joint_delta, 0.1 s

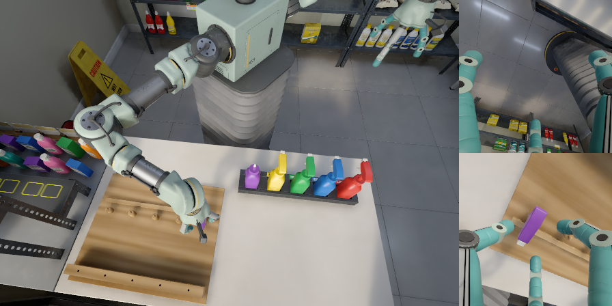R joints 62 93 -75 108 -120 92 -48, 323 -543 111, 0 0 -100, -81 -58 0, 65, tips 0 -41 147, 35 20 146, -35 20 147. L joints 127 38 -99 97 -103 125 -74, 451 200 416, 0 0 -100, 0 -100 0, 142, tips 0 82 147, 71 -41 147, -71 -41 147. Torso joints 454. Base. Camera 526 -591 879, -34 34 -88, 72 69 -1

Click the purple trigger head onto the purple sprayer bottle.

R497498496498501491504497t500504500i497498500m503498500 L500500500500500500500500 B500500500
